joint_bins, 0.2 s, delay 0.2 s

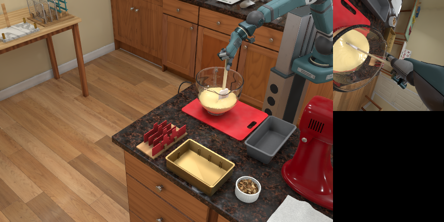R joints 96 25 81 20 -76, -44 -694 1193, -64 -49 -59, 71 -68 -21, 0, tips 66 95 79, 23 45 58, 5 45 53. Torso joints 642. Base. Camera 968 -1634 1915, -66 45 -60, 55 83 1

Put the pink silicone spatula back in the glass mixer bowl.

129 137 108 134 122 0 128 128 128 128 128 128 128 128 128 128 128 128 128
